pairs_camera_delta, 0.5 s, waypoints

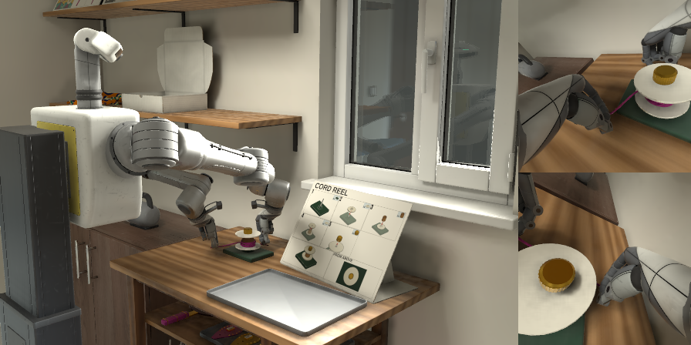R 17 256 2145, 1 99 10, -32 -9 94, 0, tips 19 45 124, 19 56 125, 7 48 68, -11 47 60. L -150 259 2082, 30 93 19, 3 19 -98, 0, tips 19 -45 123, 20 -56 124, 7 -49 68, -11 -47 60. Base. Camera 673, -1 -98 -19

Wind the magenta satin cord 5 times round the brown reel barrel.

R: position x=-2 y=+7 z=-2 rotation rx=+0.0 ry=-0.1 rz=+0.0 thumb thumb_x=+2 thumb_y=+17 thumb_z=-9 index index_x=+3 index_y=-15 index_z=-9 middle middle_x=+0 middle_y=-1 middle_z=+1 ring ring_x=+0 ring_y=-1 ring_z=+0 | L: position x=+11 y=+16 z=-22 rotation rx=-0.1 ry=-10.9 rz=-1.6 thumb thumb_x=+2 thumb_y=-15 thumb_z=-8 index index_x=+3 index_y=+14 index_z=-9 middle middle_x=+0 middle_y=+0 middle_z=+0 ring ring_x=+0 ring_y=+1 ring_z=+0 | base forward=+0 left=+0 turn_left=+0.0
